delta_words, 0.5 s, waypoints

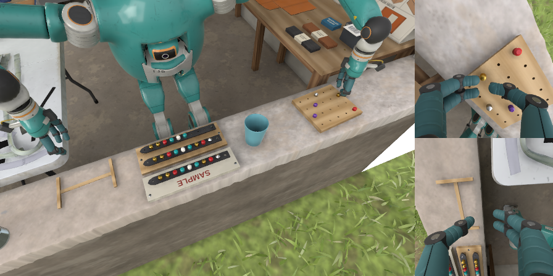R -462 556 380, 1 100 1, -35 -1 94, 33, tips 0 -25 145, 12 24 146, -12 24 147. L 462 632 637, 0 100 1, -29 1 -96, 14, tips 0 16 129, 12 -15 130, -12 -15 131. Base. Camera 679, -4 82 57, 100 5 0

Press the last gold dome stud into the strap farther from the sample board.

R open 1t500499500i500499500m500500500 L right 1 down 11 near 1 tipaway 0 close 1t500499500i500500500m500500500 B500500500
